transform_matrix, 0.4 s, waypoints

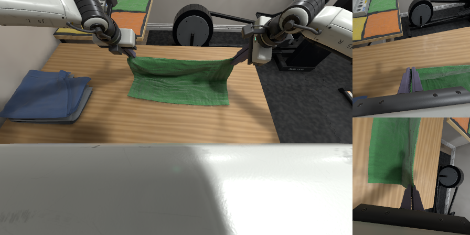R 596 -246 940, 46 13 -88, 89 -8 45, 3. L 643 196 936, 55 -4 -83, -8 -100 0, 6. Base. Head 0 63. Camera 133 0 1324, 45 0 -89, 0 -100 0
right matrix: 0.006 0.888 0.460 0.596 0.988 -0.076 0.134 -0.246 0.154 0.454 -0.878 0.940; gripper: 0.003
left matrix: 0.831 -0.081 0.551 0.643 -0.069 -0.997 -0.041 0.196 0.552 -0.004 -0.834 0.936; gripper: 0.006
base: 0.000 0.000 0.000
head: -0.001 1.099

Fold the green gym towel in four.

right matrix: 0.004 0.884 0.468 0.556 0.988 -0.075 0.134 -0.243 0.154 0.462 -0.873 0.925
left matrix: 0.836 -0.081 0.543 0.602 -0.069 -0.997 -0.042 0.199 0.544 -0.002 -0.839 0.921; gripper: 0.007
head: -0.001 1.098
